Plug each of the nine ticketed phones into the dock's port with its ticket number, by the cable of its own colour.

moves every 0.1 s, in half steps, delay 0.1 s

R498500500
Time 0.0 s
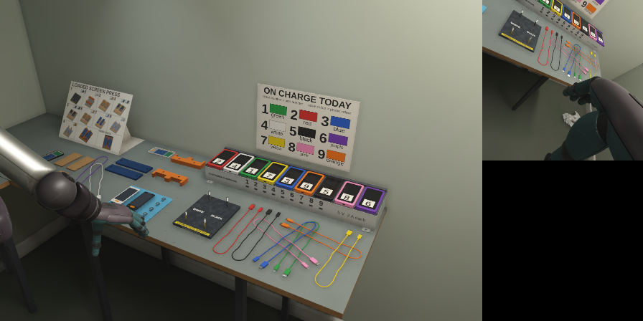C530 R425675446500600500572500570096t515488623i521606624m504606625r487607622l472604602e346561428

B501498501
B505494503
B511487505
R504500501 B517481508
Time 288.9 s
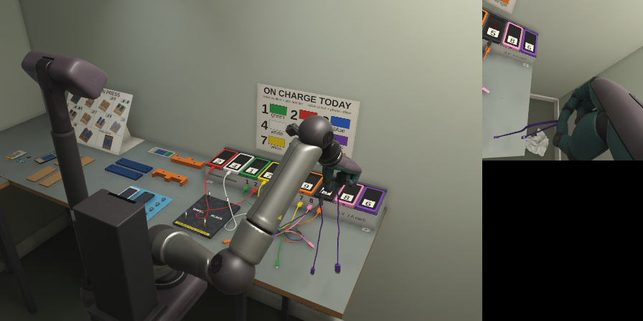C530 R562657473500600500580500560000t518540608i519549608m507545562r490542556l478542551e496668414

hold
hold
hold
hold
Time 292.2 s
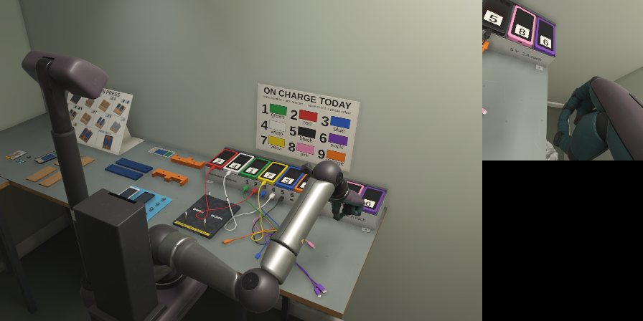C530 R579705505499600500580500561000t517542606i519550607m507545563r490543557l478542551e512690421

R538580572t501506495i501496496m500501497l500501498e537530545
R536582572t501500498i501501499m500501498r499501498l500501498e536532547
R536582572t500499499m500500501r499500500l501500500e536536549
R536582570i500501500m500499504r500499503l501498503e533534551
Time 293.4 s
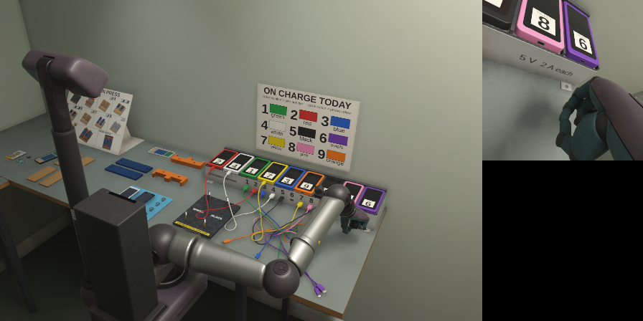C530 R596743536499600500580501561000t515542604i519551606m507544564r490542557l478541552e526705444

R513538529t502498500i501502501r500501498e509522530
R511538526t502498500m500501499e507522528
R512536525m500500503r500499501l501499501e506514523
R507524518t501503498i500498498m500500505r500499503l501498503e505512519
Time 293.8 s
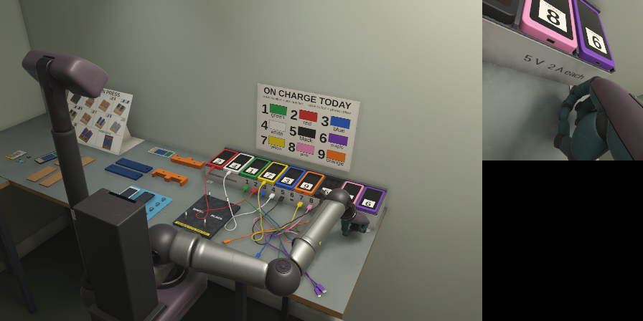C530 R599750541500600500580500561000t517540605i521553607m507545562r490543556l478542551e528709449

Rt502513492i502489492r500499503e503504509
Rt504519487i504483486m500500501r500500501l500500501
Rt503515491i504487491m500500497r500501497l500501498
Rt502510494i503491494r500501497
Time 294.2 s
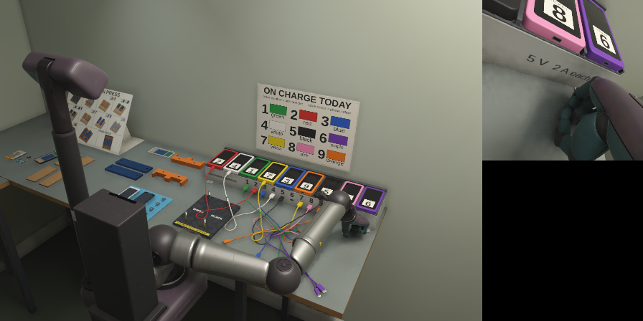C530 R600752542500600500580500561000t517542603i519552606m507544566r490542558l478541553e528710452

Rt502505497i503495497m500500497l500501498
Rt501500500i502499500m500500497r500501498l500501498
Rt500498501i500502501m500501498
R498496498t500498501m500500501r500500501l501499501
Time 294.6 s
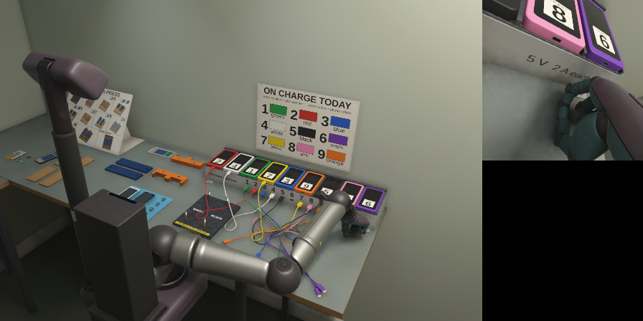C530 R600752542500600500580500561000t517541604i522552606m507545562r490543555l478542550e528710452

Rm500500504r500499503l501499503
Rt501508495i501492495m500499505r500498504l501499504
Rt503517489i503484489
Rt504519487i502483487m499500500r499500500l501500500
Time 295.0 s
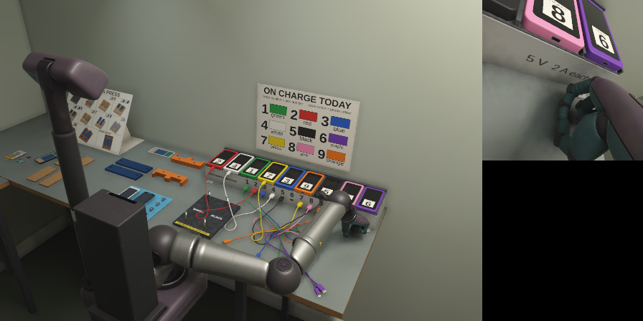C530 R600752542500600500580500561000t517542604i523551605m507544566r490542559l479541554e528710451

Rt503515490i500488492m500500497r499501497l500501498
Rt504510494i503490494
R494480499t504508494i503492494m500500499r500500499l500500499
R491450496t503502498i502499498m500501503r500500503l501498502
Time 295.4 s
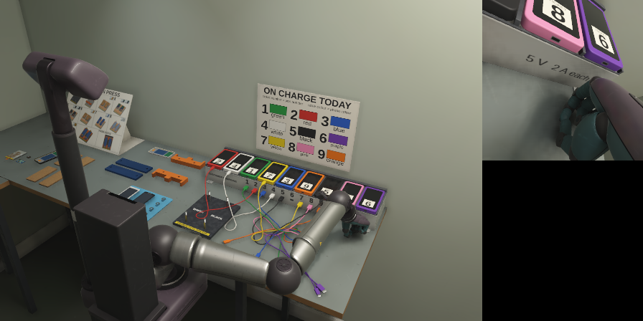C530 R600751542500600500580500561000t515542604i519551606m507544564r490542556l478542552e528710451

R467428490500502500500t502493501i500508501m499499509r500499504l501497504e495466481
R435430480500504500500t502491502i500510503r500498508l500499504e486470455
R408450471500510500500i499509503m500500506l500499503e480478440
R398474469500520500500i499503501m500501503r500499505e477484437
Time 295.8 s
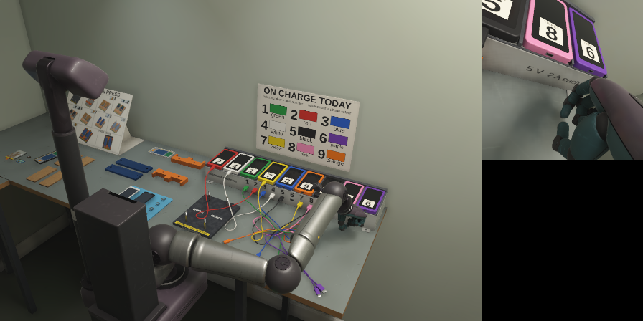C530 R591741540500600500581500559003t517534605i520561608m506543572r490540564l478539556e526704445

R413488474500534500500i500499499m500500501r500500501l501500503e483478458
R438496483500552500500t500500501i499499500m500500501r500500501e494478487
R459500489500566500500t501501499i500498498m500500499r500501500e505472515
R473498493500574500500t500500501i499501500m500500501l500500501e512472533
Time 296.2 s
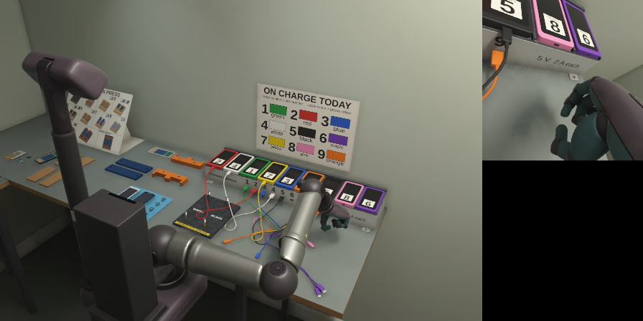C530 R579739536500600500593500536004t517533606i519560608m506544574r490540566l479539559e524701441

R477498494500576500500i499502500e515474541
R477498494500576500500t500499501i499502501m500500501e517478552
R477498494500576500500t500499500i499502500e518478560
R477498494498576500500i500501500
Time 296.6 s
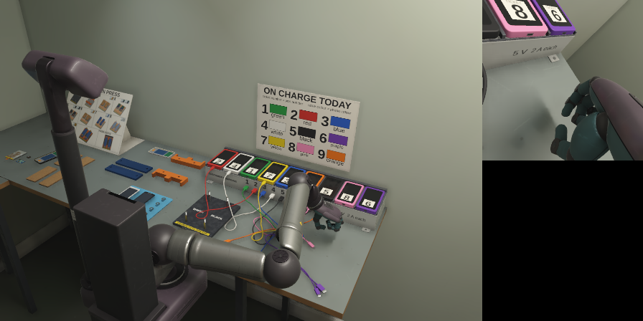C530 R576739535500600501600500497005t517533606i518562608m506544575r490541566l479539559e526698446

R477498494498574502500i500501500e513454565
R476498496498574502500e506432566
R478498496500576500500e498410569
R476498496500576500500e491408570
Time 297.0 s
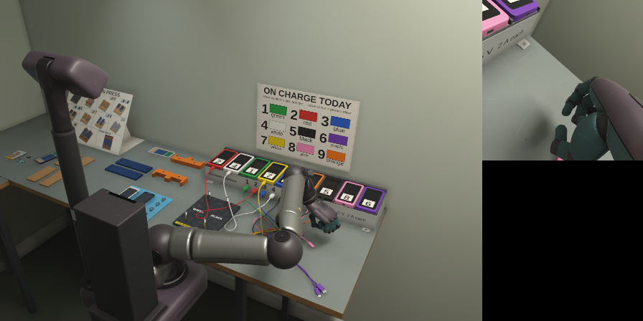C530 R572740534500600500587500450006t517532606i518563608m506544575r490541566l479539559e528687459

R477496494500576500500e487412573
R477496494500576500500e483420572
R479496494500576500500e480428576
R478496496500576500500e478438575
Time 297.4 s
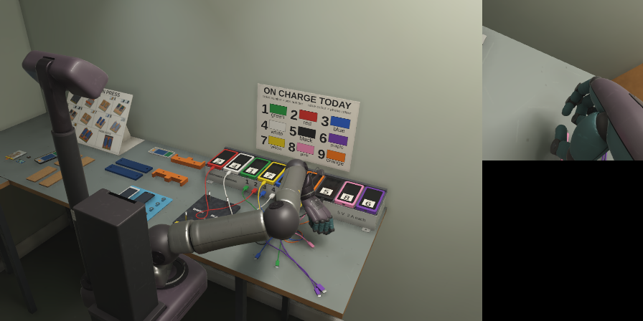C530 R568740533500600501556500417006t517532606i518563608m506544575r490541566l479539559e526673471

R478496496500574502500e477446573
R478496496500574502500e475452571
R478496496500574500500e475460569
R479496494500576500500e476466565
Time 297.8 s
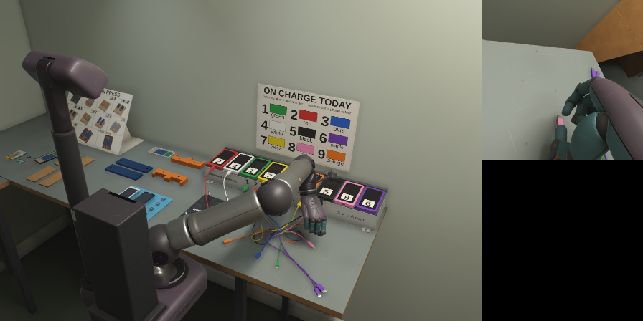C530 R565740533500600500515500401006t517532606i518563608m506544575r490541566l479539559e522664483

R479498494500576500500e477472561
R481500494500574502500e477478557
R480502496500574502500e480484553
R482504497500574500500e481490547
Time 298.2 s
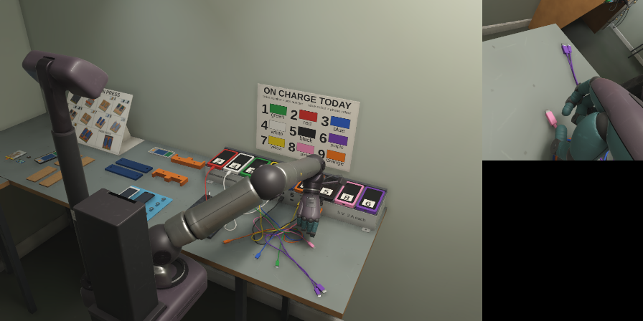C530 R562740532500600500471500404006t517532606i518563608m506544575r490541566l479539559e518660492

R482506497500572500500e482492543
R484510497500566500500e476488553
R486510497502560502500e463482570
R488510498502552500500e457484580
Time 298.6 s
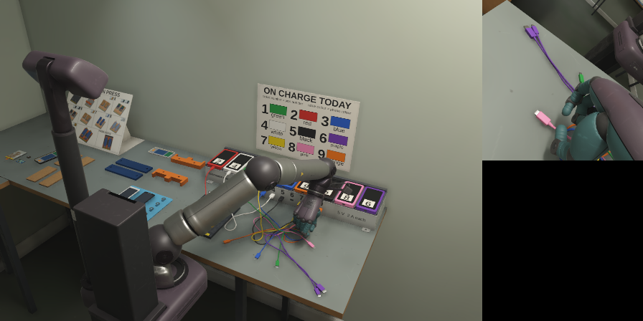C530 R559742531500600499436499423006t517532606i518563608m506544575r490541566l479539559e514657501

R490506498502546500500e460492576
R494502499500530498500e472498552
R496500497500516500500
hold
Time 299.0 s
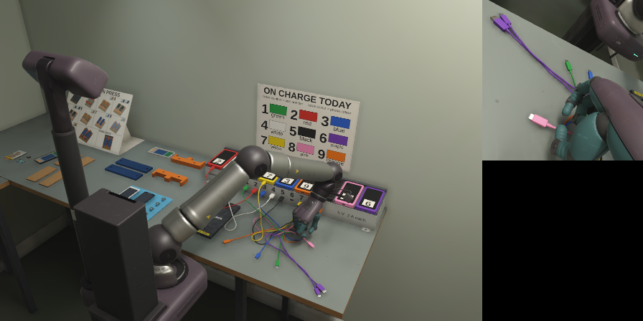C530 R558743532500600500422500438006t517532606i518563608m506544575r490541566l479539559e509656510

hold
R498498500
hold
R498502500504498501500
R498510498507492505500e499504508
R499516496511488508500e500508510
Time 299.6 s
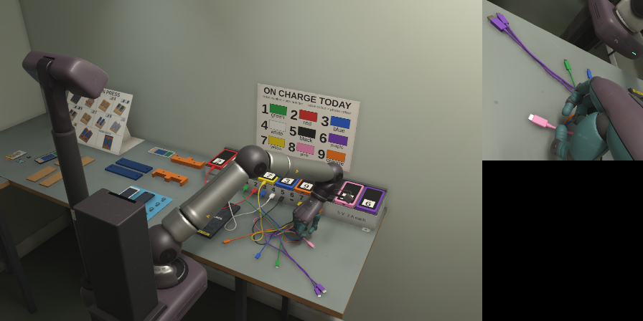C530 R558743532500600500421500439006t517532606i518563608m506544575r490541566l479539559e508656511

R498522498512486510500e503512509
R498526498511488508500
R498532498
R498532498
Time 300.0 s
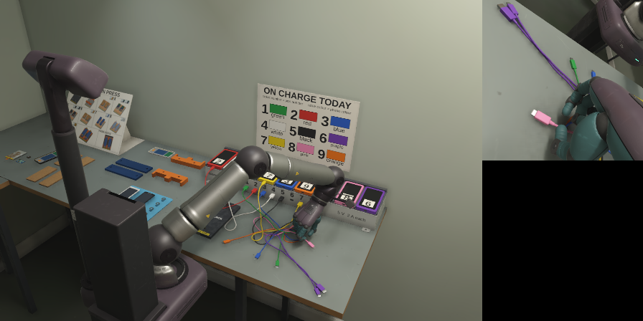C530 R558747532494600507426500433006t517532606i518563608m506544575r490541566l479539559e509658512

R498526498
R498516500
R498508498
hold
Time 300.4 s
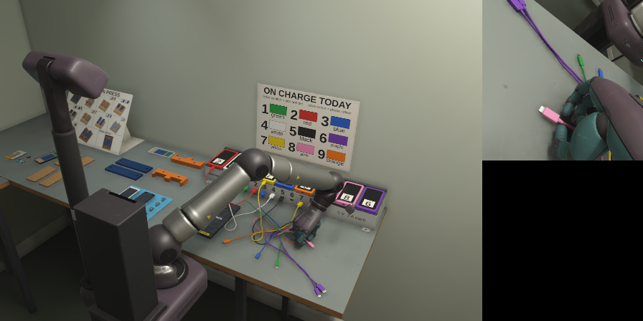C530 R558751531493599507427500432006t517532606i518563608m506544575r490541566l479539559e510660513

hold
Rt500505500i500497500
hold
Ri500496500
